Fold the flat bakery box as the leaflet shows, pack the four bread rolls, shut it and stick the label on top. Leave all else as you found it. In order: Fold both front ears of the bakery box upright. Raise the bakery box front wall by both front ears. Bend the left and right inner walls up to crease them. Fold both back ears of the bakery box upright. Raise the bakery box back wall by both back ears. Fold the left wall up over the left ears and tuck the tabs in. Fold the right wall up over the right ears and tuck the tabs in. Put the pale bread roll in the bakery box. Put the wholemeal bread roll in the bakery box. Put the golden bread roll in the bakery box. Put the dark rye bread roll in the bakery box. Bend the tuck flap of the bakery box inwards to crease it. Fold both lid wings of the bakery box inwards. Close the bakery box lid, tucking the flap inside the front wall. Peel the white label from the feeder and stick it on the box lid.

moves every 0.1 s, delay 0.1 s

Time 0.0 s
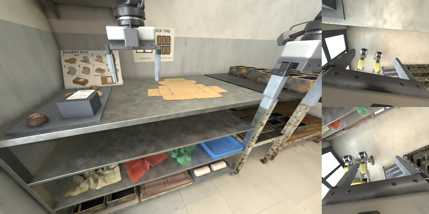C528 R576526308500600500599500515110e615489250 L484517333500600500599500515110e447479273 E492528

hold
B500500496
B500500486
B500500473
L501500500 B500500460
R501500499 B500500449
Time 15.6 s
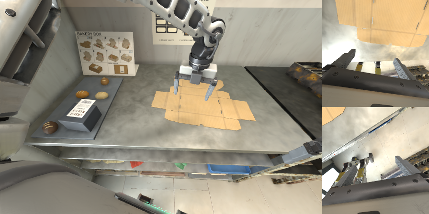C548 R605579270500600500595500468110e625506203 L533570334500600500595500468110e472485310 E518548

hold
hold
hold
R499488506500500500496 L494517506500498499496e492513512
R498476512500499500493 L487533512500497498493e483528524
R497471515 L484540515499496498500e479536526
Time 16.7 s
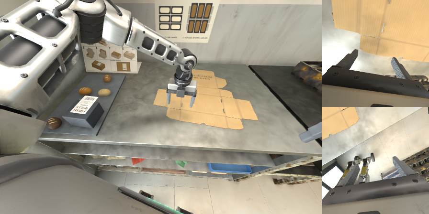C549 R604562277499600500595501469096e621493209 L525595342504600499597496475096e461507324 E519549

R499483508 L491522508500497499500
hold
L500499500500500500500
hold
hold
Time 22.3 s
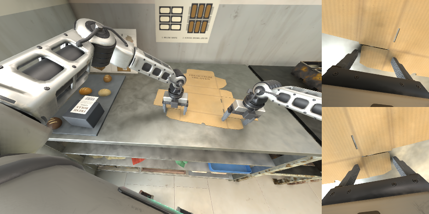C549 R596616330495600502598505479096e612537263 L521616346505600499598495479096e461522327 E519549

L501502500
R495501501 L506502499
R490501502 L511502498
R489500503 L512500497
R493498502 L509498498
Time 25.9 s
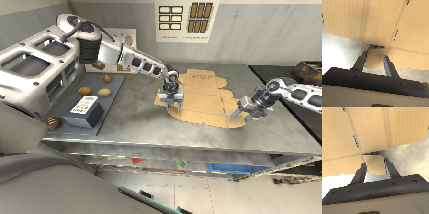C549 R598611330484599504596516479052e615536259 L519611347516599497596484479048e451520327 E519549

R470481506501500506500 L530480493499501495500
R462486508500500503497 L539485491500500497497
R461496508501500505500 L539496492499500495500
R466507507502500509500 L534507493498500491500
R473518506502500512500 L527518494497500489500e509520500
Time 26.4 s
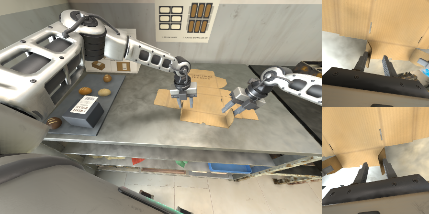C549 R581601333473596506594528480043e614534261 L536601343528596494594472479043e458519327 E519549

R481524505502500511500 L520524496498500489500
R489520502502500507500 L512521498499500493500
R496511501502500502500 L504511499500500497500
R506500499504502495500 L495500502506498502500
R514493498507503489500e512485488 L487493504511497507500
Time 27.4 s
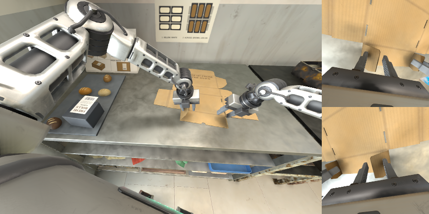C549 R579606334479595525595526480042e618534255 L538606343530595514594474479042e462514326 E519549

R510499498511502488494 L491499502515498506489e505499499
R509501497511502489500 L492501501515499505500e505504500
R509502498512502489494 L492502501516499505494e506507500
R508502497512501489500 L492502501516498505500e505511501
R508501497511501490500 L492501501515498505500e505513501
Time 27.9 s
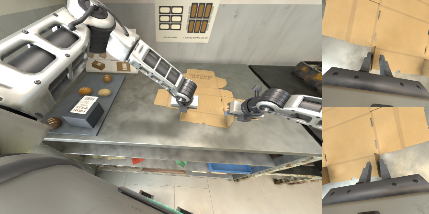C549 R586604333501589545597509480024e621532250 L532604344518589541597491478024e464513325 E519549

R505500499507501494500 L495500501509499503500e502509501
R502500500503500497500 Le502503500
R500500501501500499500
R500501500
hold
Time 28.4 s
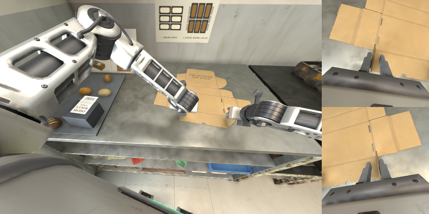C549 R588605332512582556598500479024e622534247 L529605345512582556598500479024e466517325 E519549

R501500500500500500485 L500500500500500500485
hold
R501500501
R500500501500500500492 L500500500500500500492
hold
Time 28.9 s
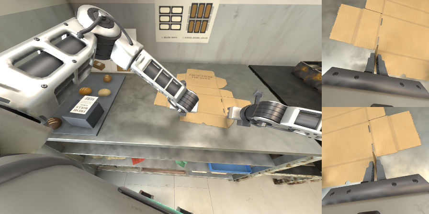C549 R588605332512582556598500479008e622534247 L529605345512582556598500479008e466517325 E519549

R500499500499500500500 L500500500499500501500
R500498501492500502500 L499499502492500502500
R499497502485500503500 L498497502485500503500
R495497499482501503500 L495497500482500504500
R492497495481501503500 L493497497481501504500
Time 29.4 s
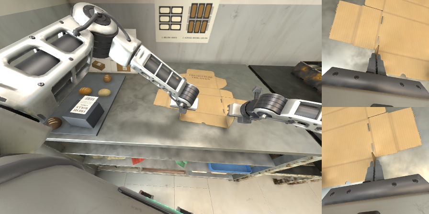C549 R588604333510586550598500479002e621532251 L529604345511586549598500479002e464516326 E519549

R490497490481501504500 L490498493481501504500
R488498487481501505500 L488499490481501505500
R486499484481501505500 L486500487481501505500
R484500482481501504500 L485501485481501505500
R482501480481502504500 L483501483481502505500
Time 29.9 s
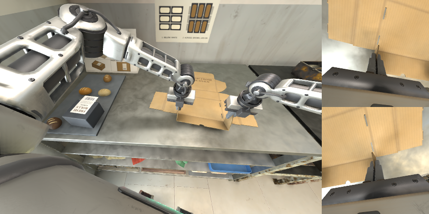C549 R583603328504598518597500477002e616529260 L525603342504598518597500477002e457516327 E519549

R481501478481502505500 L482502482481502505500
R481502477481502506500 L482503480481502506500
R481503476481502506500 L481503479481502506500
R481504476481502506500 L481504479481502506500
R481504476481502505500 L481505480481502506500
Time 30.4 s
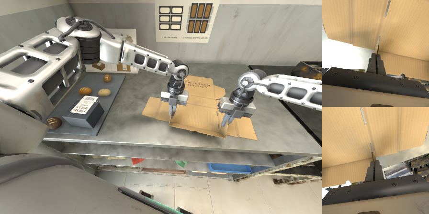C549 R572603316495598480596500473002e610530266 L514603332495598480596500473002e452522328 E519549

R481505476481502505500 L482506480481502506500
R482506477481502506500 L482506480482502506500
R483506478482502506500 L483507481482502506500
R484507479482502505500 L485507483482502506500
R486508481482502506500 L486508484482502507500
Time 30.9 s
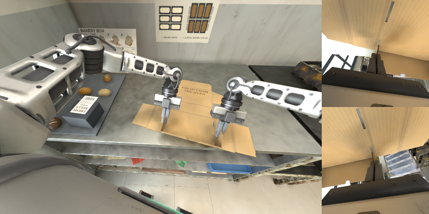C549 R562605303484584448595500470002e604537271 L505605321484584448595499470002e451530328 E519549

R488508483482502506500 L488509485483502507500
R490509486483501506500 L490509488483501506500
R492509489483501506500 L491509491483501506500
R494509493483501505500 L494510495483501506500
R497509497484500505524 L497509498485501506524
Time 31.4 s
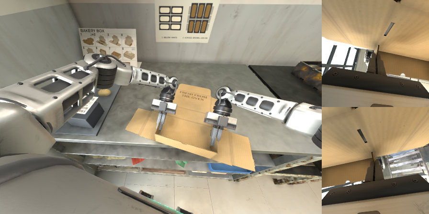C549 R556608295475562426595500468002e595547275 L499608315475562426595499468002e457542326 E519549

R499507499491500503500 L498508499491501504500
hold
R501501502499500500500
hold
hold
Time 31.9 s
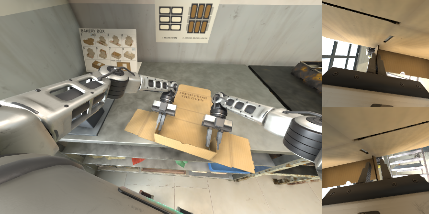C549 R555611294471546416594500467026e587553278 L499609315471546416594499467002e464548323 E519549

R500499500
hold
R501499501501500499500 L500498501501500500500
R504492506507500497500 L500492507507500498500
R508485511514500495503e524473496 L500484514514500495503e481469512
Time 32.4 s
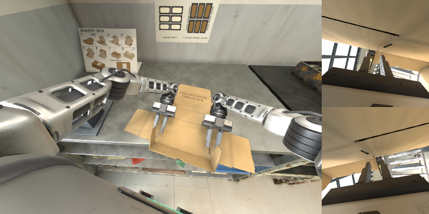C549 R555610294471546416594500467026e587553278 L498610314471546416594500467026e464549322 E519549

R510482512517500495500 L499482516517500494500
R512485509517500495510 L496485515517500494509
R515492503518500495500 L491492512517499494500
R518499498518501495511 L485498509517499493512
R520502495517501495500 L481502508517500493500
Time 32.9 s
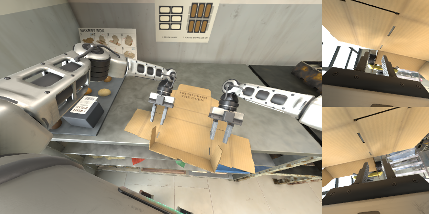C549 R561603299477571434595500467039e601539273 L496603321477571434594500467038e451533327 E519549

R520503494517500495512 L480503508516500493511
R520503494517500495500 L480503508516500493500
R521503494517501495511 L480503508517499493512e464485492
R521502494517501495500 L480503508517499494500e465486490
R521502494517500495511 L480502508516500494511e466489488
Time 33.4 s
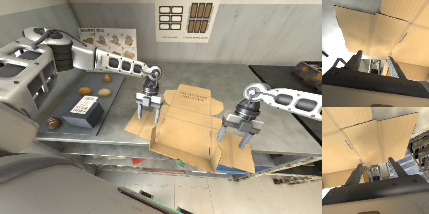C549 R572605296484591461594502466073e616533258 L486605326488591460595498468073e431525325 E519549

R520503494517500495500 L480502508516500493500e464492485
R520502494517500495512 L480501508517500493512e465494483
R521501494517501495500 L480501508517499493500
R519500495516501496500 L482501508515499494500
R512500497510500498500 L489500505509500496500
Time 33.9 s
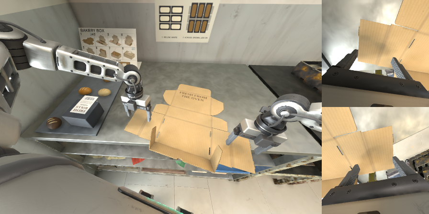C549 R583605292493600493594504467096e626529239 L475605330501600490594496467096e411520317 E519549

hold
hold
L500501500500500501500
hold
hold
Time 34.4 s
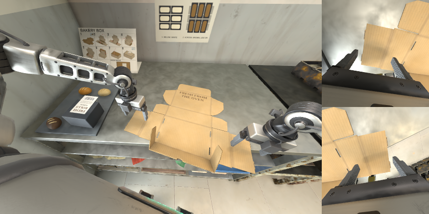C549 R586605291495600502594505467096e627529233 L472605331505600498594495467096e406520313 E519549

R500516501500500499500 L502517502
R501531502e498508508 L503531503
R501528502 L502527501
R499514502 L502514500
R493505502 L506505498
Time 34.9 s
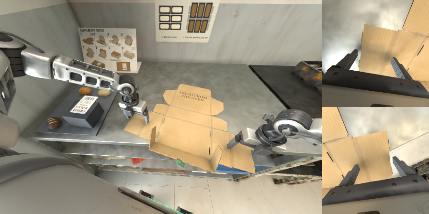C549 R587615292496600501594504467096e626532236 L473614332504600498594495467096e410524316 E519549

R490501503 L510502497
R491499503 L510501496
R492498503 L510498496
R492495503500500498500 L510495496500500501500
R491491503498500494500 L510491497502500505500
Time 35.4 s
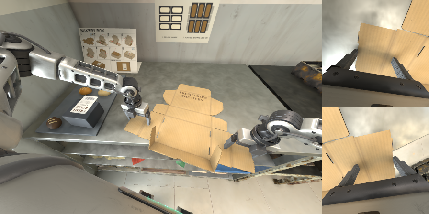C549 R585616293498600501594502467098e626533239 L474615332502600499594498467099e412525318 E519549

R489488504497499490500 L511488496504501510500e527488513
R487487504496499487500 L513487496505501513500
R485488505495499485500 L515488495505500514500
R483490506495499485500 L517490494505500514500
R482493506495499486500 L518493494505501514500
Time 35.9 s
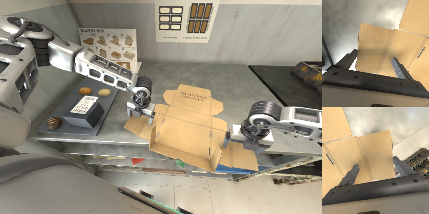C549 R583610294523597492591475467098e620530253 L476610331477597508592524469099e427520324 E519549

R483497506496499488500 L518496494504501512500
R487501504498500494500 L514500495502501506500
hold
hold
hold
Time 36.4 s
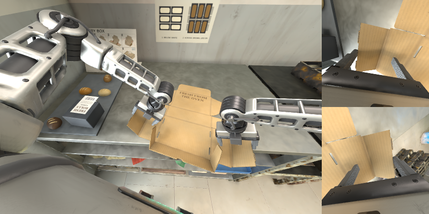C549 R579606295544588485583453470098e610530267 L481606330456588515584547471099e445519327 E519549

R500499500503499510500 L500500500496500490500
R504494498505499516500 L495494502494500484500
R509490497506500517500 L492490503494501483500
R511488500505500515500 L492487506495501484500
R510492519505500515500 L504492520495500484500
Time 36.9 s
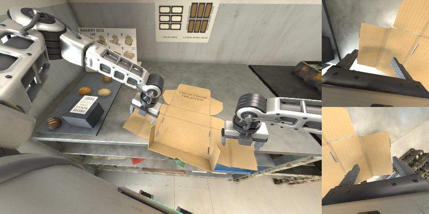C549 R581604294529595490590469468096e618528256 L478604330471595510590530468096e431517325 E519549

R506497540505500516500 L519497536494499484500
R500500552505500516500 L532500541494500485500
R491501553505500514500e489503519 L540501536495500486500
R479507547504500510500 L545507524497500490500e530511510
R472513539503500506500 L545513514498500494500e537510510
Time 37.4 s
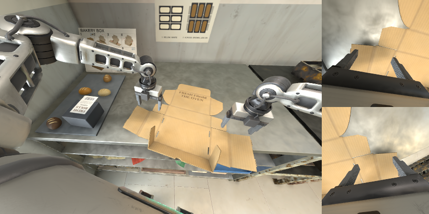C549 R582602314501600500594499467096e618529255 L490602346499600500594501467096e427520324 E519549

R480511522 L530511505499500497500
R493504507 L511504501
L501500499
hold
hold
